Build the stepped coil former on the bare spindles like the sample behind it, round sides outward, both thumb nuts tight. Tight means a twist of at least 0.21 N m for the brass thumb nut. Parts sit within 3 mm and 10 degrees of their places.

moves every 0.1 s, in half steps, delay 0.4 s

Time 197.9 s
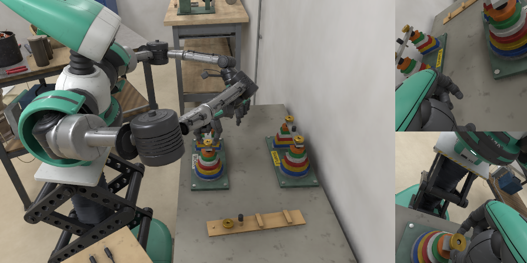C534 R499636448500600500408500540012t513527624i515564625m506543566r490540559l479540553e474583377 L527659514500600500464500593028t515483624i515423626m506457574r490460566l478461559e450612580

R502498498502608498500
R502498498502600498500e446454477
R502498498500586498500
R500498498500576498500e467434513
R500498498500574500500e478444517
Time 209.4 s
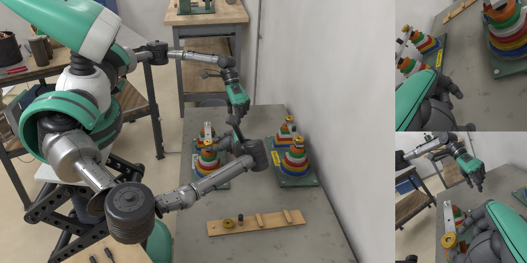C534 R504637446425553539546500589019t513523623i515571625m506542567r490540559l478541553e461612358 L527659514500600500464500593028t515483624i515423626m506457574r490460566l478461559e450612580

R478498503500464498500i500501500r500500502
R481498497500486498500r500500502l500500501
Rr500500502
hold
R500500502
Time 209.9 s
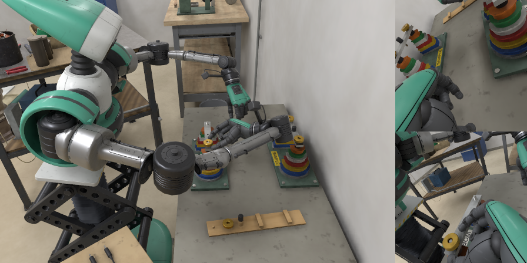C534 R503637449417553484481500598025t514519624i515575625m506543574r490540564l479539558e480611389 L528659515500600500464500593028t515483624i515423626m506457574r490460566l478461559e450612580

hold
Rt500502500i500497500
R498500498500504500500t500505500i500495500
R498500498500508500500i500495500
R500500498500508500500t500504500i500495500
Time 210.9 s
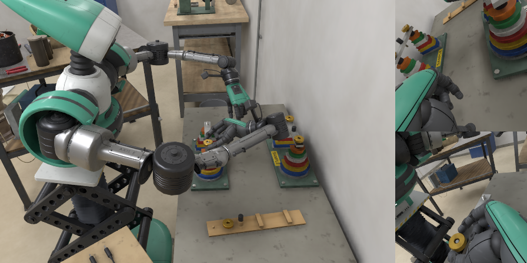C534 R500637448417554482479500598019t515523624i515571626m506544574r490540566l479539559e479611388 L527659514500600500464500593028t515483624i515423626m506457574r490460566l478461559e450612580

Rt503527491i504475490m500500498r500500498l500501498
R500500498500504500500t504535486i506469485m500500497r500500497l501500497
R499498496500516500500t504535487m500500497
R501498494500530500500t503535486i506468485m500500497r500500497l501500498e479500448
R501498494500538500500t504535486m500500497r500500497l500500498
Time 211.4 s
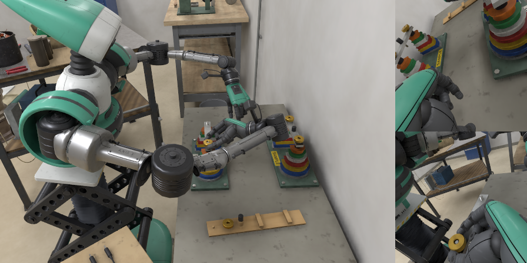C534 R501637449417554485483500598015t515524624i515565626m506544574r490540566l479539559e479612386 L527659514500600500464500593028t515483624i515423626m506457574r490460566l478461559e450612580

R499500494500536500500t506539483i508463481m500500497l500500498
R499500496500524502500t507540481i507461478m500500497r500500497l500500498
Rt508540481i508459477m500500497l500501498
Rt509542479i509457474m500500497r500501497l500501498
Rm500500497l500501498
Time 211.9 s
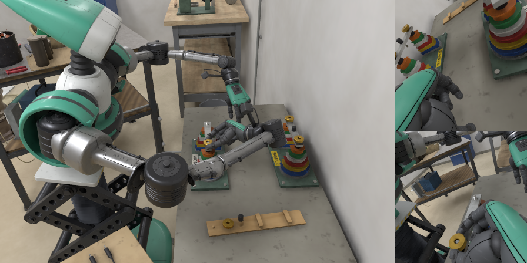C534 R500637448416554500500500600012t513527624i516564625m507544570r490540562l479539556e475612377 L527659514500600500464500593028t515483624i515423626m506457574r490460566l478461559e450612580

R500500502502502500500
R500500500502512498500m500501498r499501498l500501499
R500500500502518498500
R500500500500516500500
R502500502
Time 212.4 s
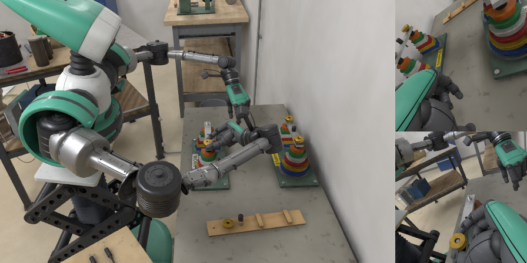C534 R500637448415553508510501599011t512528623i516565625m507544565r491541558l479540553e472612373 L527659514500600500464500593028t515483624i515423626m506457574r490460566l478461559e450612580

Rt510541480r500502499l500501499
hold
R502500502502504500500
R500500502502516500500
R500500500500526500500e472494461
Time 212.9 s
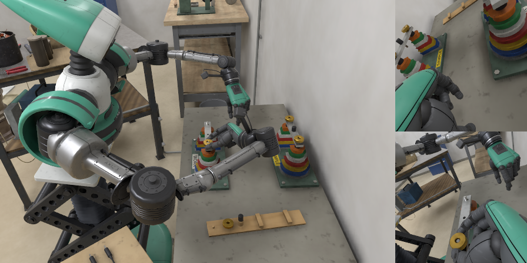C534 R500637448417553516519500598011t512529623i515565625m507545563r490541556l478541551e470613369 L527659514500600500464500593028t515483624i515423626m506457574r490460566l478461559e450612580

R500500500500520500500
hold
R502500502502504500500
Rt511541479i509457475
hold
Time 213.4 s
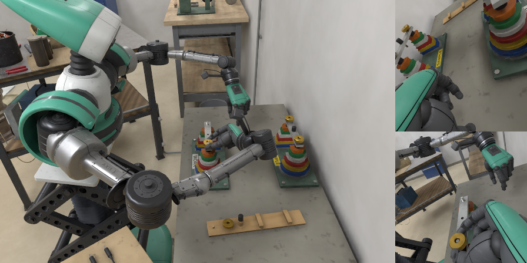C534 R500637448418553523527500596011t513528623i516565625m507545563r490543556l478542551e467612365 L527659514500600500464500593028t515483624i515423626m506457574r490460566l478461559e450612580

R500500502500504500500
R500500502500518500500
R500500500500530500500
R500498500502524500500
hold
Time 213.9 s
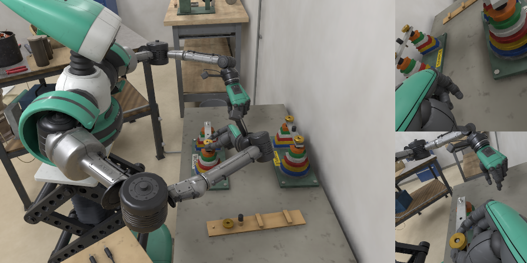C534 R500637448419553526530500595011t513529623i516565625m507545563r490543556l478542551e466612363 L527659514500600500464500593028t515483624i515423626m506457574r490460566l478461559e450612580

R500498502500504500500
hold
hold
R500498500500516500500
R500500498500532500500
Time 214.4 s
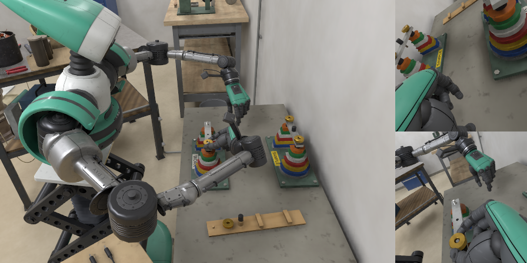C534 R500637448424553537543500590011t514528623i515565625m507545563r490543556l478542551e461612358 L527659514500600500464500593028t515483624i515423626m506457574r490460566l478461559e450612580

R497498496500540500500
R498498498500540500500
R498498500500526500500
R500500502502512500500t512541480
hold
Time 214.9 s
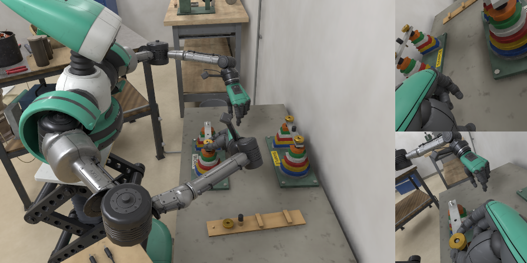C534 R500637448428553544552500585012t513528623i516565625m507545563r490543556l478542551e457612354 L527659514500600500464500593028t515483624i515423626m506457574r490460566l478461559e450612580

hold
R500498502500514498500
R500498500500524498500
R500498500500520500500
R500500502500510500500
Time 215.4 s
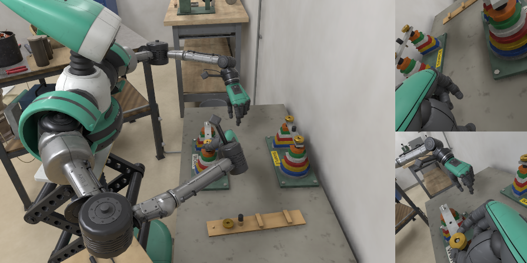C534 R500637447436553556566500575011t513529623i515566625m507545563r490543556l478542551e451611349 L527659514500600500464500593028t515483624i515423626m506457574r490460566l478461559e450612580

hold
Rt513541480
R503498504500506500500
R500500502500518500500e480486487
R498500500500530500500
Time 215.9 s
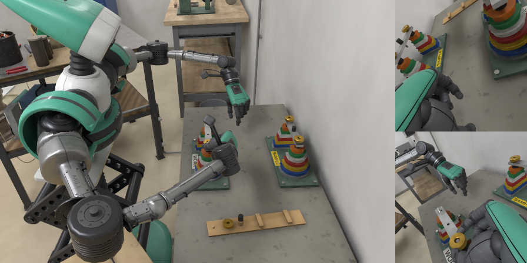C534 R500637447443553562574500568011t513529623i515566625m507545563r490543556l478542551e447610346 L527659514500600500464500593028t515483624i515423626m506457574r490460566l478461559e450612580

R498498500500526500500
hold
hold
hold
R500500502500518498500
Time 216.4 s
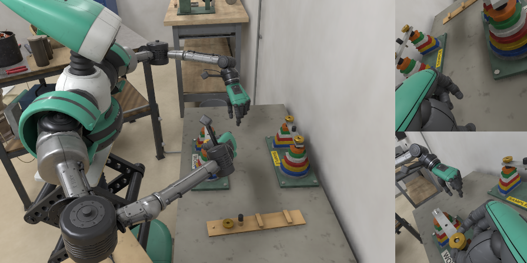C534 R500637447449553568580500560011t514529623i516566625m507545563r490543556l478542551e443608344 L527659514500600500464500593028t515483624i515423626m506457574r490460566l478461559e450612580

R498500500500532498500
R496498503502526500500t514542479
R495498509t512542479i510459477
hold
hold
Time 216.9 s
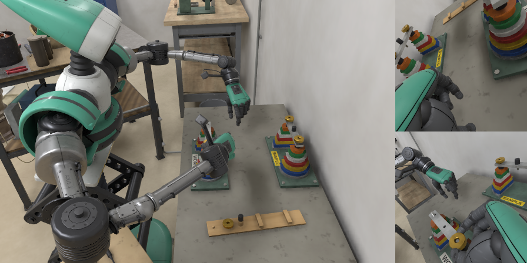C534 R500637447454554571584500554012t513528623i516565625m507545563r490543556l478542551e440607342 L527659514500600500464500593028t515483624i515423626m506457574r490460566l478461559e450612580

R500498502
R503498494t510533487i507467485
R505498491500498500500t503511497i502488497
R504496497500492500500t497499500i499504501
R499500510498480500500t498492501i499509502
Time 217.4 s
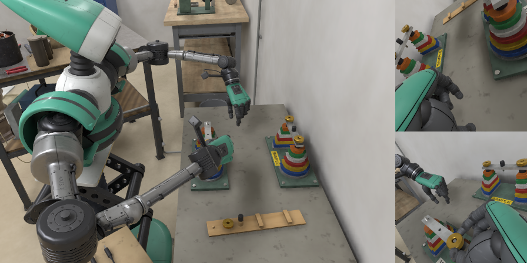C534 R500637446463553576590500544011t515529623i515564625m507545563r490543556l478542551e436606341 L527659514500600500464500593028t515483624i515423626m506457574r490460566l478461559e450612580

R504500514498466500500t498491501i499510501
R510502515498448500500t500494500i500506500
R510500515500436500500t500492500i499507500m500500502r500499501l500499501e593520556
R504498516500442502500t501491501i500509501m500499506r500499502l501497503e583512557
R496498515500456500500t500493501i500507501r500498506l500499504e559508546
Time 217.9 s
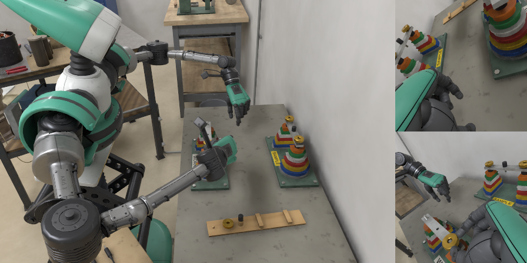C534 R502637445456553572585500552010t515529623i515564625m507545563r490543556l478542551e438607341 L527659514500600500464500593028t515483624i515423626m506457574r490460566l478461559e450612580

R489498512500476500500t500497501m500500506r500499504l501498504e528506524
R489500508m499500506r500497504l501499505e507502507
R492500503500500500500r500499505l500500503
Rl500500503
Rm500500501
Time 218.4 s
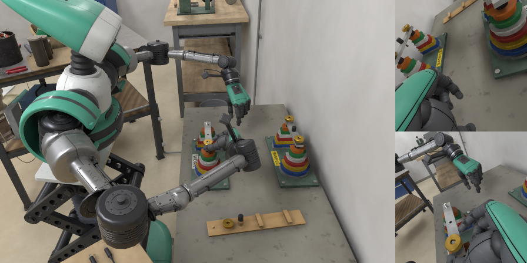C534 R502637447428553545553500585026t515518624i515574625m507544568r490541559l478540554e457611353 L528659515500600500464500593028t515483624i515423626m506457574r490460566l478461559e450612580

Rr500500502
Rt500503500i500497500r500500501l501500501
Rt500505500i500495500
hold
R500500498500502500500t500504500i500495500
R500500498500504500500t500504500i500495500
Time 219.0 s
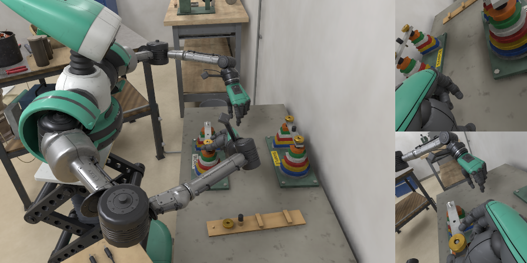C534 R500637448428553544552500585026t515518624i515575625m506544574r490540566l478539559e458611354 L527659514500600500464500593028t515483624i515423626m506457574r490460566l478461559e450612580

R498500498500504500500i500495500
R498498500500504500500t500504500i500495500
R500498500500504500500t500499500i500497500
R500500500500504500500t502519495i503481494m500500499r500500499l500500499
Rt504538484i506464482m500500497r500500497l500500497
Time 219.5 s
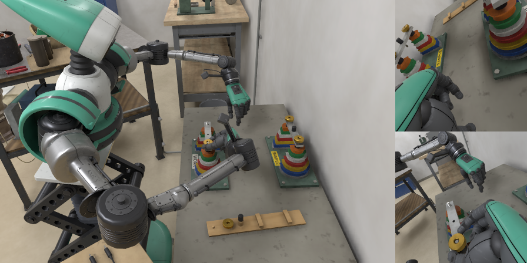C534 R500637448429553546554500584017t515524624i516568626m506544574r490540566l479539559e457611354 L527659514500600500464500593028t515483624i515423626m506457574r490460566l478461559e450612580

R498498500500504500500t507551471i509454469
R498498498500518500500m500500497r500500497
R497498494500534500500t507550471i509454470m500500497r500500497l501501498
R497498494500544498500m500500497l501501498
R497498496500544498500t508546474i510451469m500500497r500500497l501501498
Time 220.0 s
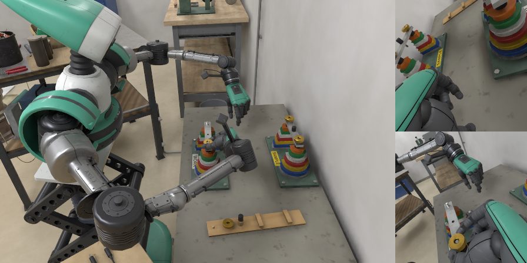C534 R500637448430553548556500583012t515526624i516564625m506544572r490540564l479539557e456611353 L527659514500600500464500593028t515483624i515423626m506457574r490460566l478461559e450612580

R502498500502530500500i510450468m500500497r500500497l500500498
hold
Rt512542476i511448467m500500497r500501497l500500498
hold
R506500503500504498500
